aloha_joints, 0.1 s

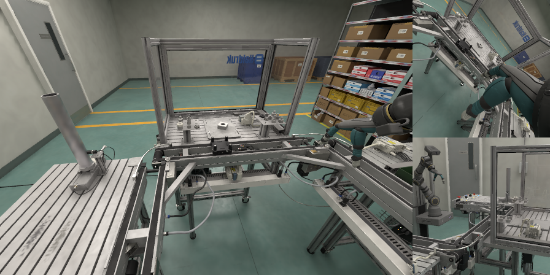R joints -50 -37 -61 70 -22 90 -24, 298 -252 322, 0 0 -100, 100 0 0, 81, tips 13 -10 103, 18 89 104, 3 89 105. Torso joints 476. Base. Camera 26 146 571, 84 -13 -53, -16 -99 0
[-0.872, -0.644, -1.062, 1.219, -0.383, 1.570, -0.418, 1.00, 0.013, -0.010, 0.103, 0.018, 0.089, 0.104, 0.003, 0.089, 0.105, 0.476, 0.000, 0.000, 0.000]

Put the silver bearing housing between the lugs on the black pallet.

[-0.872, -0.645, -1.062, 1.219, -0.382, 1.571, -0.418, 1.00, 0.013, -0.010, 0.103, 0.018, 0.089, 0.104, 0.003, 0.089, 0.105, 0.476, 0.035, -0.039, -0.001]
